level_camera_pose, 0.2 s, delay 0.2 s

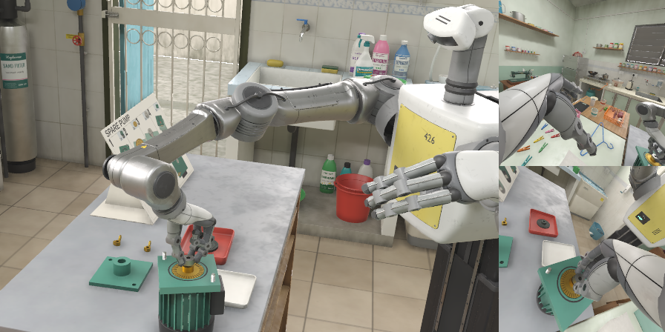R -83 639 1064, -1 100 0, 71 0 71, 17, tips 16 34 134, 26 67 135, 7 67 135, -11 46 60. L 221 328 733, -67 62 40, 69 32 65, 104, tips 9 10 133, 25 -112 135, 7 -113 135, -11 -113 131. Base. Camera 818, 2 38 93, 100 -6 0
R479660516499600500571500571017t500500500i500500500m500500500r500500500 L555582433433562540569532565104t500500500i500500500m500500500r500500500 B500500500

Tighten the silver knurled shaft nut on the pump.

R479660516500600500599500487002t500514495i498491497m499491496
